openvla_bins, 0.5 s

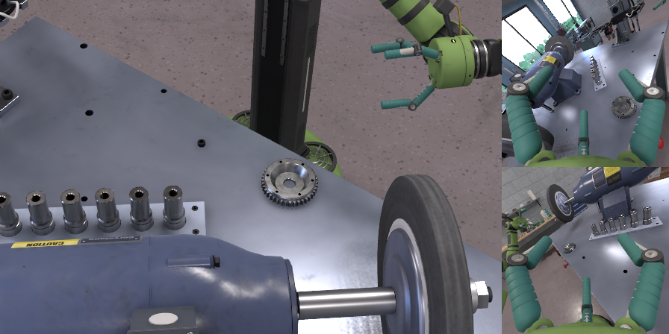R -298 -354 1574, 39 76 -52, -91 21 -36, 102. L 207 -157 1354, -99 11 -4, -11 -68 72, 102. Camera 1237, 3 -64 -77

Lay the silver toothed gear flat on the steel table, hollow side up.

128 128 128 128 128 128 255 107 144 142 134 143 129 237
